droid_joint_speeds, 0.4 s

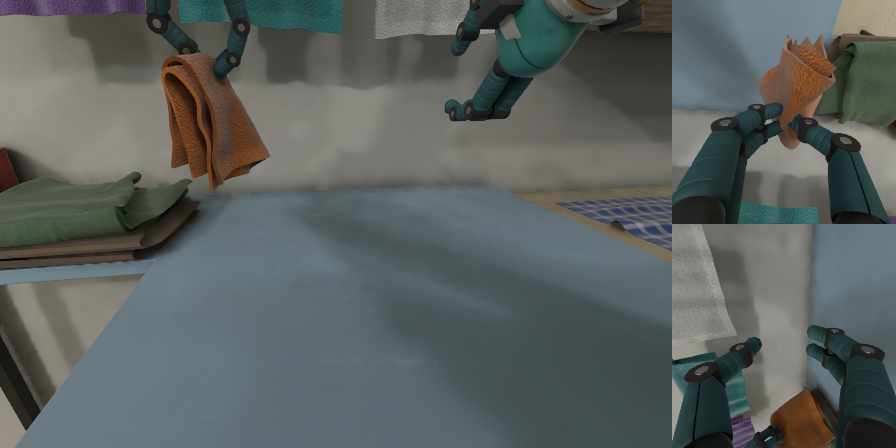R joints 46 33 -8 137 4 -90 -146, 562 -216 1000, 94 -1 -35, -35 -1 -94, 50, tips 0 -34 145, 12 33 146, -12 33 147. L joints 99 36 -40 86 59 -109 -32, 612 68 1014, 37 -2 -93, 0 100 -2, 3, tips 0 12 144, 12 -9 146, -12 -7 146. Torso joints 415. Base. Head -8 23. Camera 192 -14 981, 91 -14 -39, -15 -99 0

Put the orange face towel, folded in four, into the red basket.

[0.01, 0.00, 0.00, 0.00, 0.00, -0.01, 0.00, 0.60, 0.000, 0.000, 0.000, 0.000, 0.000, 0.000, 0.000, 0.000, 0.000, 0.08, 0.42, -0.19, 0.27, 0.28, 0.20, 0.08, 1.00, 0.000, 0.000, 0.000, 0.000, 0.000, 0.000, 0.000, 0.000, 0.000, -0.001, 0.000, 0.000, 0.000, 0.00, 0.00]
